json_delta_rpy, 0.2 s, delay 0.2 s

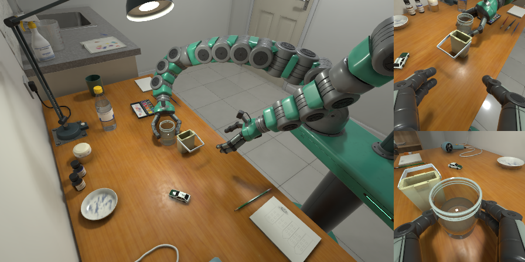R 685 -423 798, 15 85 -50, 99 -17 0, 63, tips 0 -43 146, 12 36 146, -12 38 147. L 500 -253 867, 55 -46 -69, -64 -77 0, 85, tips 0 52 146, 12 -51 147, -12 -51 147. Camera 825 223 1415, -29 -68 -67, -93 36 4

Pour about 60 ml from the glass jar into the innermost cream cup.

{"right": {"position": {"x": -0.3, "y": 1.8, "z": 22.5}, "rotation": {"roll": -2.6, "pitch": -2.7, "yaw": 1.5}, "grip": 0.36, "thumb": {"thumb_x": 0.0, "thumb_y": 2.1, "thumb_z": -1.1}, "index": {"index_x": 0.0, "index_y": -2.0, "index_z": -1.3}, "middle": {"middle_x": 0.0, "middle_y": -2.5, "middle_z": -1.0}}, "left": {"position": {"x": 2.6, "y": -11.9, "z": -12.8}, "rotation": {"roll": -0.2, "pitch": -1.0, "yaw": 1.5}}}
